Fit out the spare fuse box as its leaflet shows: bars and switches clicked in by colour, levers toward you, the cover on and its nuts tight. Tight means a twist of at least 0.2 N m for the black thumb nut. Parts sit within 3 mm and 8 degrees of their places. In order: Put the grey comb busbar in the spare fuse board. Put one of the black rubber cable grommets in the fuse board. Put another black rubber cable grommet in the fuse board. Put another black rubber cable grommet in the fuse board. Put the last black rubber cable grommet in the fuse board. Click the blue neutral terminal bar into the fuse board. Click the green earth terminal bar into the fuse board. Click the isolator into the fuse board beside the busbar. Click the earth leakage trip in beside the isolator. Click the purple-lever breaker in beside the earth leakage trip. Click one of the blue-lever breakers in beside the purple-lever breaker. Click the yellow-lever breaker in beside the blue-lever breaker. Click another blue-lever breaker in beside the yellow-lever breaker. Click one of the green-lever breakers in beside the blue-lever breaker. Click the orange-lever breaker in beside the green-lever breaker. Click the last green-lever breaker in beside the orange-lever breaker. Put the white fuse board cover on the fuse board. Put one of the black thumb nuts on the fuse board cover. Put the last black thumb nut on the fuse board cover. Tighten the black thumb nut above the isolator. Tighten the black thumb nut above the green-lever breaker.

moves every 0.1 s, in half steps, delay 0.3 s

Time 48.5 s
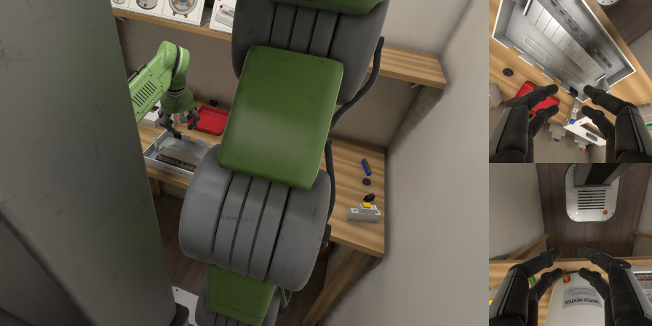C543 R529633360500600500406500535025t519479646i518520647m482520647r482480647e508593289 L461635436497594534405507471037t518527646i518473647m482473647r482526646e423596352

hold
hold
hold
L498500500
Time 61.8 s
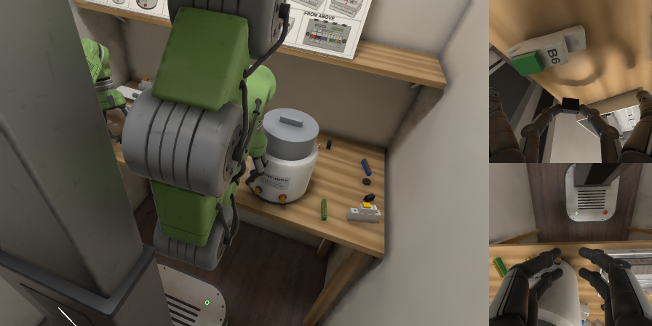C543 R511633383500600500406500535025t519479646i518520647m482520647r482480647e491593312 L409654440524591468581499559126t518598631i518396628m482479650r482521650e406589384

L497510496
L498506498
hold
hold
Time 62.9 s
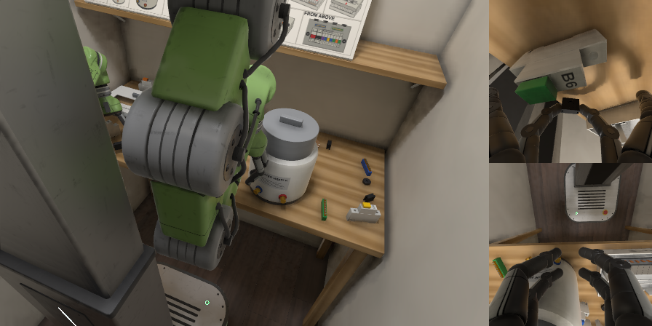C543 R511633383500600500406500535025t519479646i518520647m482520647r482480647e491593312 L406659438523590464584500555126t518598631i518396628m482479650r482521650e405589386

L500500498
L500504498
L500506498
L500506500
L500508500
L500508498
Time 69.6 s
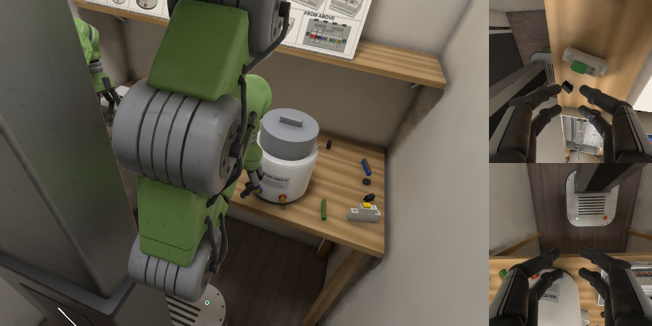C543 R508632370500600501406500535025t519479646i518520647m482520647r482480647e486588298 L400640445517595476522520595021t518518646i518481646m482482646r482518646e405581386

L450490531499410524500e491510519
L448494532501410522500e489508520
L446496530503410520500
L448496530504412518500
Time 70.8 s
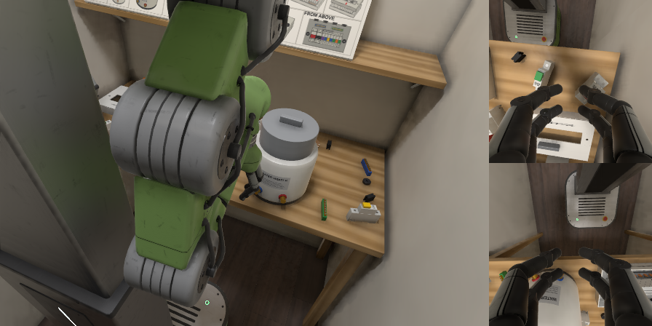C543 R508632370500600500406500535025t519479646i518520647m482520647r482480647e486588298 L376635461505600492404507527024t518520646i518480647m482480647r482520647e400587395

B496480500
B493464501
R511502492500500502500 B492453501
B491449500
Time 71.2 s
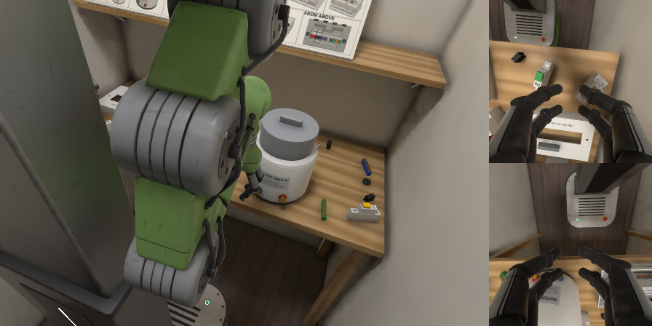C543 R508632369500600500406500535025t519479646i518520647m482520647r482480647e489588296 L377636460505600492404507527024t518520646i518480647m482480647r482520647e403586393

B492454500
B494466500
B497483501
B502491500
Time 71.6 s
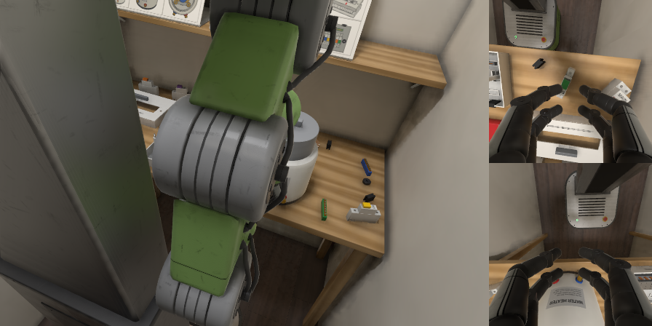C543 R526633359499600500406499535025t519479646i518520647m482520647r482480647e505588287 L395634450504600492404506527024t518520646i518480647m482480647r482520647e420586383

B510485500
B519471500
B525459500
B529451500
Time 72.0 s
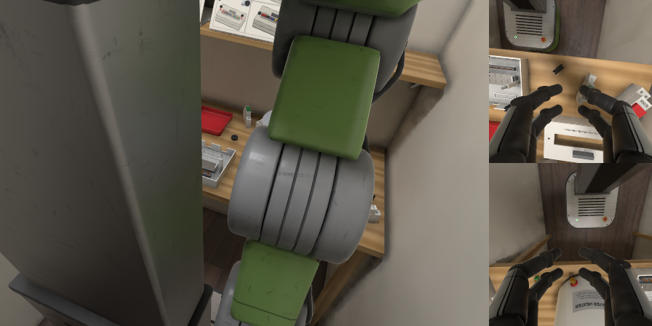C543 R532632356500600500406500534025t519479646i518520647m482520647r482480647e514588285 L401635447505600493404507527024t518520646i518480647m482480647r482520647e426586382

B530449500
B528453500
B522462500
B515474500
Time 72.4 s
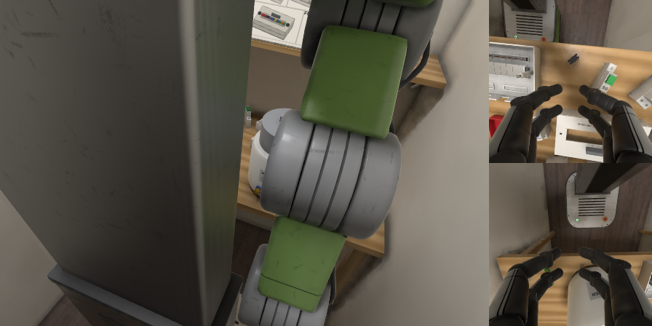C543 R553633360500600500406500535025t519479646i518520647m482520647r482480647e533588289 L421635451505600492404507527024t518520646i518480647m482480647r482520647e448586385

B507488500
hold
hold
hold
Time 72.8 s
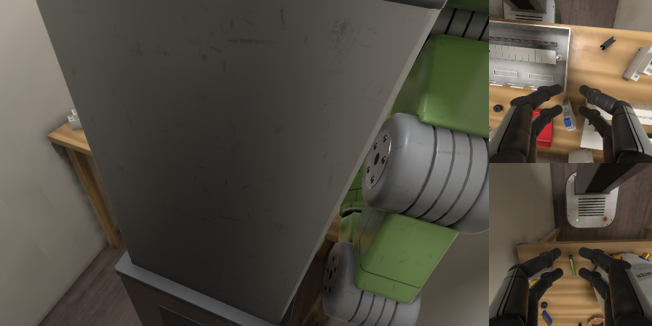C543 R570633363499600500406499534025t519479646i518520647m482520647r482480647e548588291 L438635454504600492404506527024t518520646i518480647m482480647r482520647e461586388

hold
hold
hold
hold
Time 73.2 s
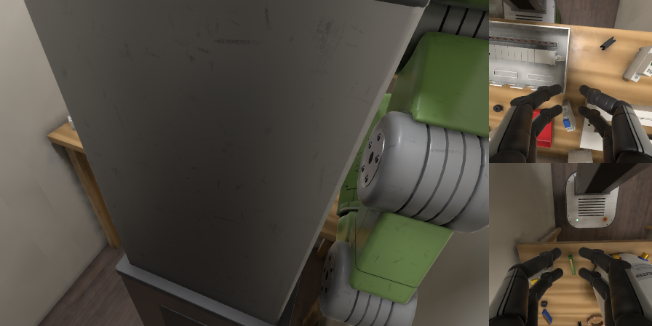C543 R568632363500600500406500535025t519479646i518520647m482520647r482480647e547588291 L436635454505600492404507527024t518520646i518480647m482480647r482520647e461586388

hold
hold
L493504493500484502500
L486508488501464504500
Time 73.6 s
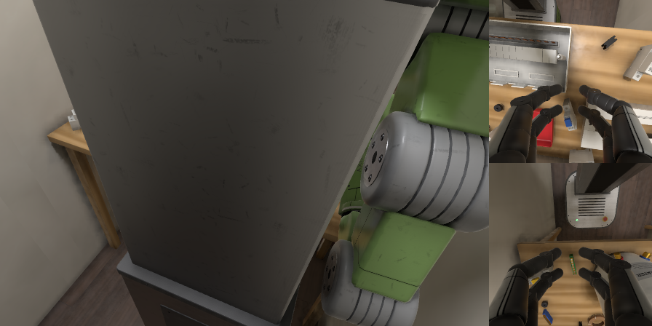C543 R569632363500600500406500534025t519479646i518520647m482520647r482480647e547588291 L437635454505600492404507527024t518520646i518480647m482480647r482520647e461586388

L477512481501442504500
L470516476501428506500
L468518472499420506500
L468520472499416506500
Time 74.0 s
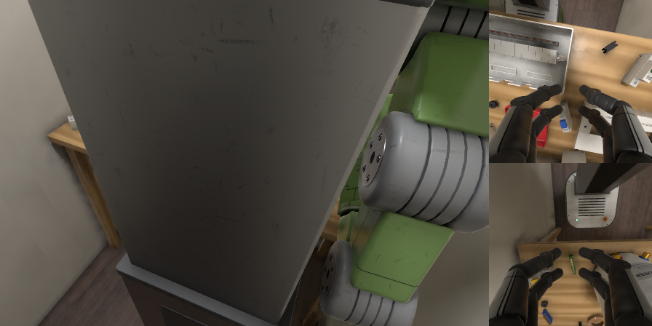C543 R569632363500600500406500534025t519479646i518520647m482520647r482480647e547588291 L435636453504600493401505511024t518520646i518480647m482480647r482520647e461589386

L468518474499414506500
L468518474501414508500
L468518476501416506500
L470518476501416506500
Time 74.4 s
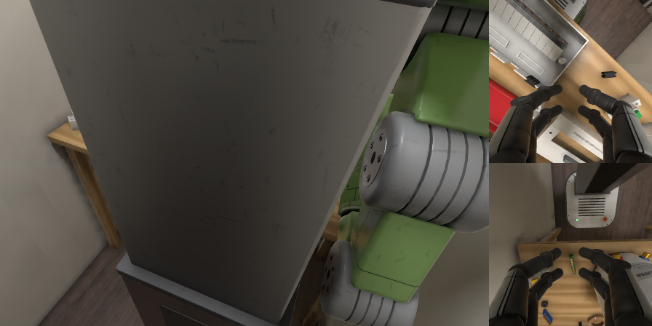C543 R569632363500600500406500534025t519479646i518520647m482520647r482480647e547588291 L428640447504600495411501454024t518520646i518480647m482480647r482520647e461594383

L473516478501416506500
L475518477501414504500
L475518477501414504500
L473520478501416504500
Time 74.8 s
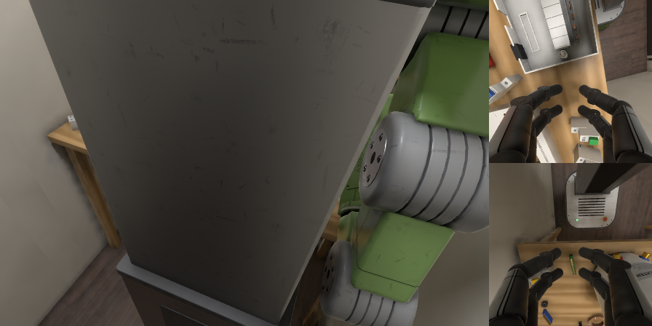C543 R569632363500600500406500534025t519479646i518520647m482520647r482480647e547588291 L422644443502600498453499412024t518520646i518480647m482480647r482520647e461598380

L475526479503420504500
L479530483502430502500
L488530488502452502500
L495526495502476502500
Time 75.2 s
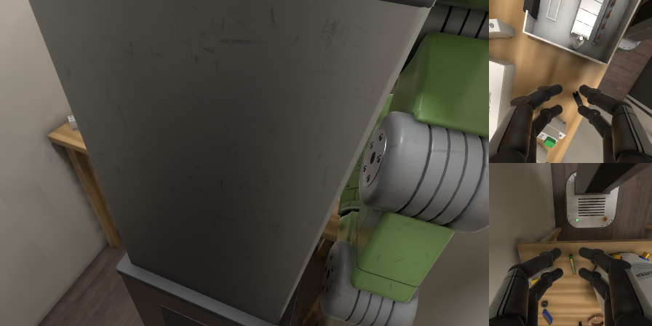C543 R569632363500600500406500534025t519479646i518520647m482520647r482480647e547588291 L416648438500600499512499401024t518520646i518480647m482480647r482520647e461602378

L499518496500490502500
L500510498500496500500
hold
L500500500
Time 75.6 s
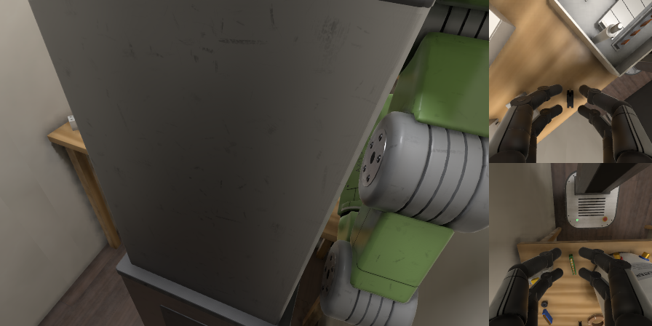C543 R569632363500600500406500534025t519479646i518520647m482520647r482480647e547588291 L414654436500600500541500409024t518520646i518480647m482480647r482520647e462604377

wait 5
L502498500
hold
hold
hold
L500516498
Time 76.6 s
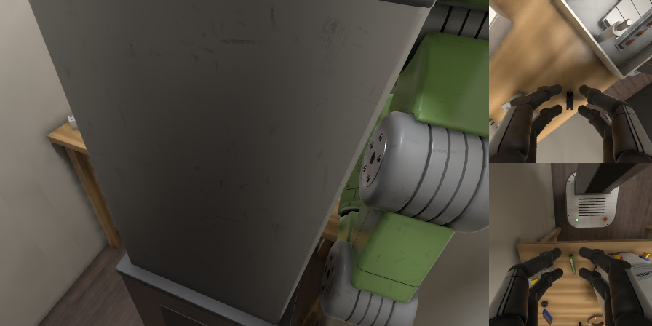C543 R569632363500600500406500534025t519479646i518520647m482520647r482480647e547588291 L413655436500600500542500409024t518520646i518480647m482480647r482520647e462604377

L500530498
L500534500
L500528500
L500520500
L500510500
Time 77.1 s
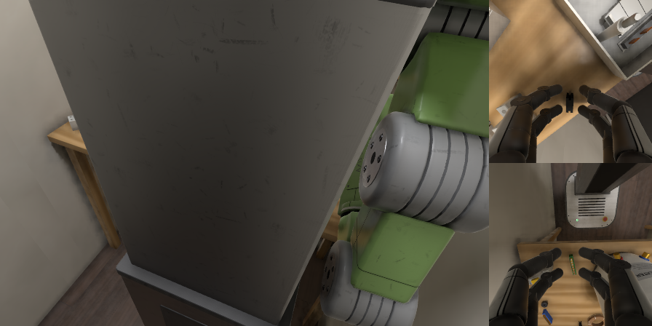C543 R569632363500600500406500534025t519479646i518520647m482520647r482480647e547588291 L413659436500600500542500409024t518520646i518480647m482480647r482520647e462604377

hold
hold
hold
Lm500515497r500485496
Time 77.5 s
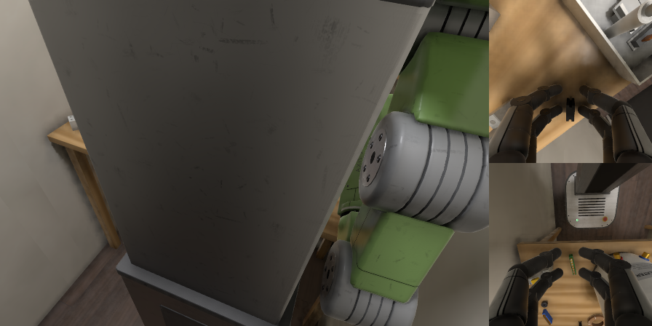C543 R569632363500600500406500534025t519479646i518520647m482520647r482480647e547588291 L413663436500600500542500409024t518520646i518480647m482480647r482520647e462605377

Lm500516496r500484495
Lm500516495r500484495
Lm500516493r500484494
Lm500518492r500484493
hold
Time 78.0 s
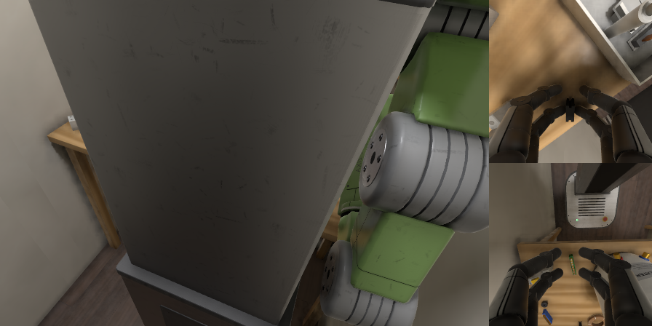C543 R569632363500600500406500534025t519479646i518520647m482520647r482480647e547588291 L413663436500600500542500409024t518520646i518480647m482488645r482512645e462605377

hold
Lm500517492r500484493
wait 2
L502484500
L502468500
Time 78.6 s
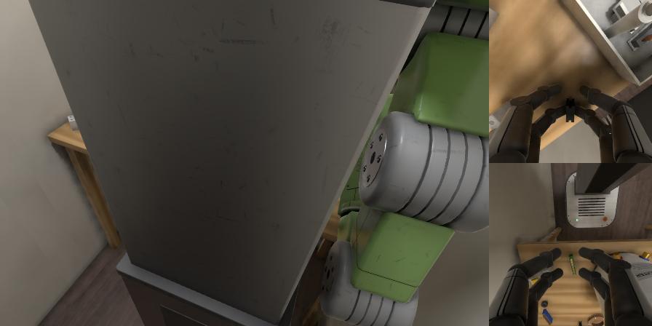C543 R569632363500600500406500534025t519479646i518520647m482520647r482480647e547588291 L413663436500600500542500409024t518520646i518480647m482488645r482512645e462605377

L509456505500504498500
L520450511497508496500
L538442525497516494500
L558440536497526490500
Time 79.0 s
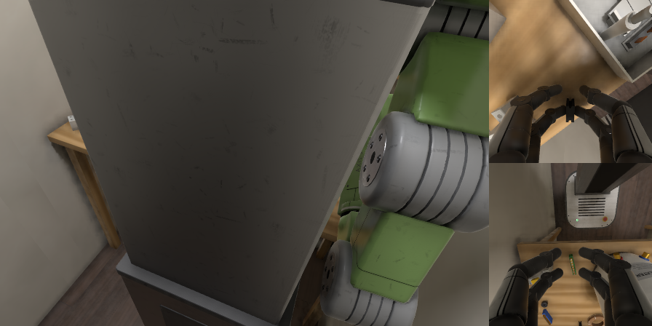C543 R569632363500600500406500534025t519479646i518520647m482520647r482480647e547588291 L414657436500600500541500409024t518520646i518480647m482488645r482512645e462604377

L581444543496534488500
Re500502500 L599456545496540484500e503470520
L614470536498544484500
L620482523500546484500
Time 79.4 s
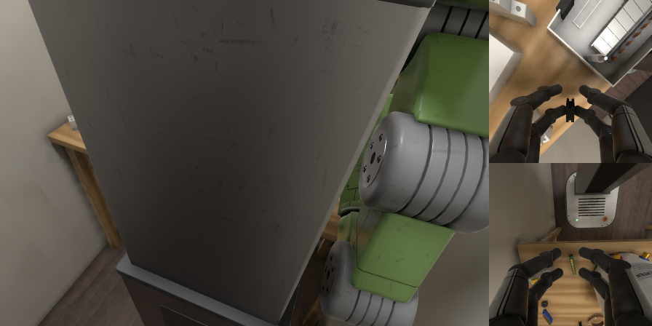C543 R569632363500600500406500534025t519479646i518520647m482520647r482480647e547588291 L425646443505600498525497403024t518520646i518480647m482488645r482512645e461601381

L623496511502546484500
L620504503504542483500
L607510499504538483500
L592514497502532486500
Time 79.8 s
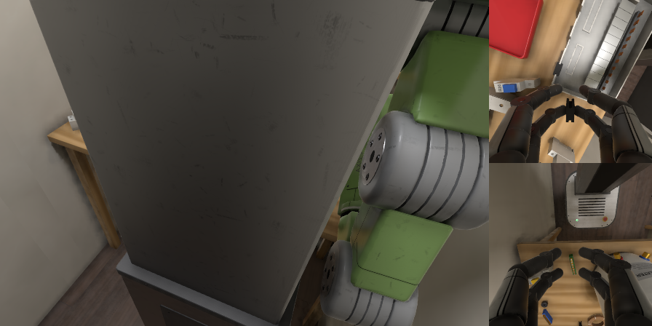C543 R569632363500600500406500534025t519479646i518520647m482520647r482480647e547589292 L449641448514599494493495400024t518520646i518480647m482488645r482512645e464597381

L570518496503524490500
L550522497503518492500
L530524498
L516524500501504496500
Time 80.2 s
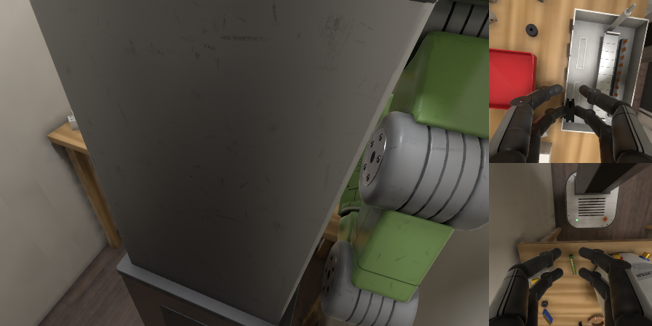C543 R569632363500600500406500534025t519479646i518520647m482520647r482480647e547589291 L468644448520598492470498405024t518520646i518480647m482488645r482512645e466599379

L506522499502502498500
L500516498
L500508498
L500504500
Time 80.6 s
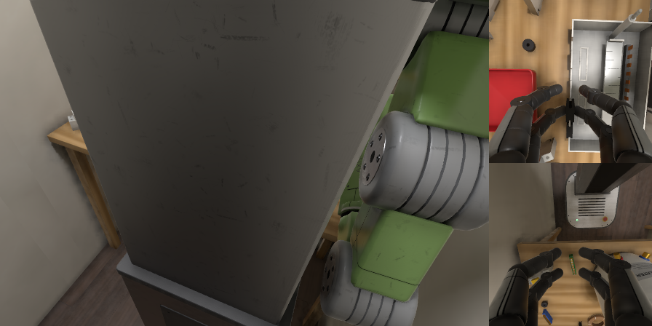C543 R569632363500600500406500534025t519479646i518520647m482520647r482480647e547589292 L472649448522597492466500406024t518520646i518480647m482488645r482512645e467601378

hold
hold
hold
hold
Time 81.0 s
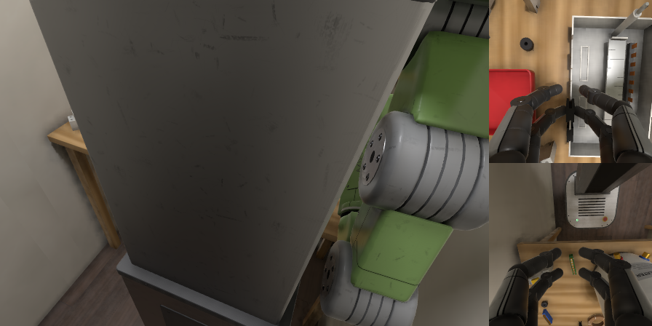C543 R569632363500600500406500534025t519479646i518520647m482520647r482480647e547589292 L472651448523597492465500406024t518520646i518480647m482488645r482512645e467602378

hold
L498506498
L498512498
L498514498
L498512498
L496508499500500502500
L496504501501500506500
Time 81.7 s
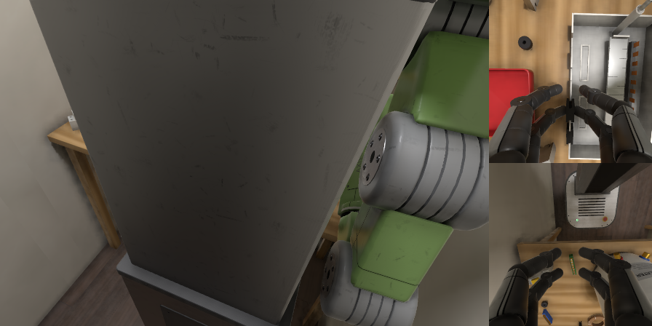C543 R569632363500600500406500534025t519479646i518520647m482520647r482480647e547589292 L472652448523597492465500406024t518520646i518480647m482488645r482512645e467602377

L498502500504500514500
L502504500509500523500
L504508497510500529500
L506510497510500531500
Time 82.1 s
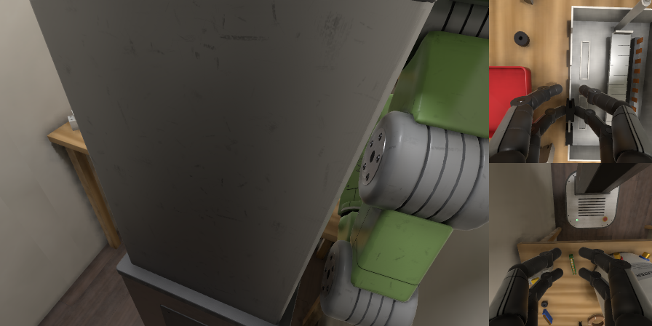C543 R569632363500600500406500534025t519479646i518520647m482520647r482480647e547589292 L471654448518598493465500406024t518520646i518480647m482488645r482512645e467603377

L504512497510500525500
L502514498506500517500
L500514498503500504500
L500514500499500492500
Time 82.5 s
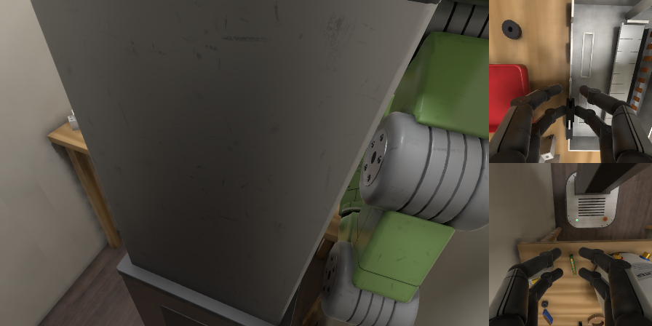C543 R569632363500600500406500534025t519479646i518520647m482520647r482480647e547589291 L472656448499600500465500406024t518520646i518480647m482488645r482512645e468603372

L500514500
L500514498
hold
hold
